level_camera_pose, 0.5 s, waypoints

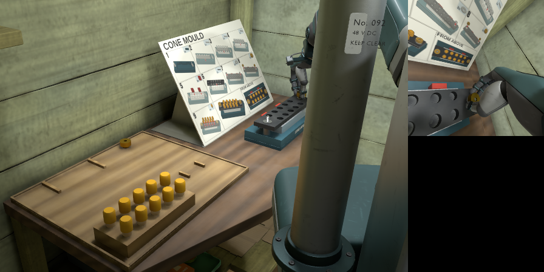R 299 431 1185, 12 99 3, -16 -1 99, 19, tips 15 30 124, 22 62 125, 4 65 125. Base. Camera 515, 0 44 90, 100 -1 0
R575608546512599503484499599019t500500500i500500500m500500500 B500500500

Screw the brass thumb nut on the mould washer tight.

R576607546492600503513498599003t504532486i498480491m501488495
